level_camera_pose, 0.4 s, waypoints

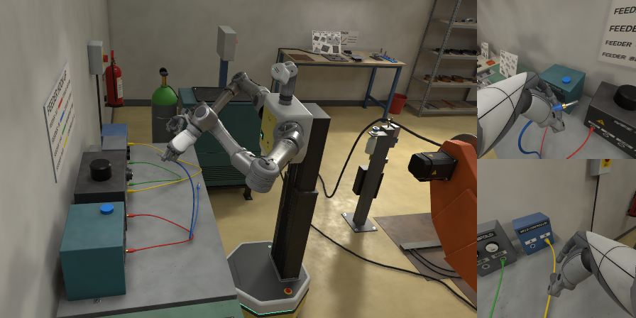R -306 1005 2069, -36 74 -57, -84 1 54, 13, tips 16 30 122, 18 72 123, 7 46 80, -11 44 71. L -219 774 1349, -45 88 17, 36 0 93, 3, tips 18 -37 122, 19 -63 123, 7 -49 67, -11 -47 60. Base. Camera 2019, 5 48 87, 100 -9 0
R424751767464574443416501554013t500500500i500500500m500500500r500500500 L445693587455588517536500593003t500500500i500500500m500500500r500500500 B500500500

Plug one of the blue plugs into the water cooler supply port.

Rr500500499 L445712570454589508519501598000t502480492i503519489r500501500
